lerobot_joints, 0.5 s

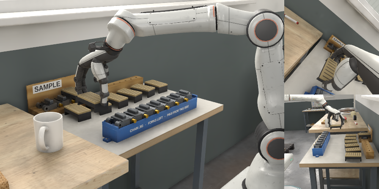R joints -31 6 91 -42 62 28, 620 267 134, 1 0 -100, 100 -6 1, 96, tips 21 8 177, 34 125 178, 9 125 178, -15 60 80, -31 59 72. Torso joints 310. Base. Camera -295 1049 538, 63 -71 -32, -75 -66 2
{"j1.pos": -30.9, "j2.pos": 6.4, "j3.pos": 90.9, "j4.pos": -42.2, "j5.pos": 61.7, "j6.pos": 28.0, "grip.pos": 70, "thumb_x.pos": 21.5, "thumb_y.pos": 8.0, "thumb_z.pos": 176.8, "index_x.pos": 33.6, "index_y.pos": 125.0, "index_z.pos": 178.3, "middle_x.pos": 9.2, "middle_y.pos": 125.2, "middle_z.pos": 177.7, "ring_x.pos": -14.6, "ring_y.pos": 60.1, "ring_z.pos": 79.6, "little_x.pos": -31.3, "little_y.pos": 59.2, "little_z.pos": 72.2, "t1.pos": 310.3, "forward.pos": 0.0, "left.pos": 0.0, "turn_left.pos": 0.0}

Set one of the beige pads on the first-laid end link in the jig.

{"j1.pos": -32.8, "j2.pos": -9.7, "j3.pos": 106.8, "j4.pos": -41.8, "j5.pos": 62.9, "j6.pos": 25.9, "grip.pos": 59, "thumb_x.pos": 23.3, "thumb_y.pos": 40.8, "thumb_z.pos": 173.9, "index_x.pos": 32.5, "index_y.pos": 108.6, "index_z.pos": 178.2, "middle_x.pos": 8.9, "middle_y.pos": 108.6, "middle_z.pos": 175.7, "ring_x.pos": -15.0, "ring_y.pos": 60.5, "ring_z.pos": 79.2, "little_x.pos": -30.7, "little_y.pos": 59.2, "little_z.pos": 72.1, "t1.pos": 310.2, "forward.pos": 0.1, "left.pos": -0.1, "turn_left.pos": 0.0}
